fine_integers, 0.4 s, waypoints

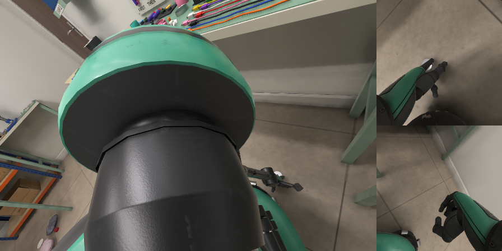R 348 -201 451, -33 1 -94, 88 -35 -31, 5, tips 18 32 106, 18 61 108, 7 44 74, -10 40 66, -21 39 60. L 235 230 42, -37 -42 -83, -52 -64 56, 0, tips 69 -88 86, 34 -146 93, 5 -38 105, -23 -148 94, -49 -124 82. Base. Head 80 49. Camera 224 77 980, -28 65 -71, 84 -18 -50
34813,-20104,45142,-24012,-16598,4025,515,1760,3243,10611,1793,6148,10752,654,4370,7387,-1009,4022,6606,-2133,3876,5961,23543,22963,4228,24229,-8667,-2831,0,6890,-8795,8637,3449,-14620,9303,490,-3792,10476,-2325,-14784,9361,-4914,-12372,8216,0,0,0,13895,8504

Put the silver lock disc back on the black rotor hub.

34814,-20103,45141,-24013,-16598,4025,539,1760,3250,10611,1772,6120,10736,651,4373,7399,-1013,4019,6537,-2111,3949,5889,23426,22886,4197,24231,-8657,-2830,0,6917,-8792,8614,3475,-14620,9278,490,-3800,10475,-2335,-14806,9352,-4919,-12409,8220,-5,0,-1,13873,8501
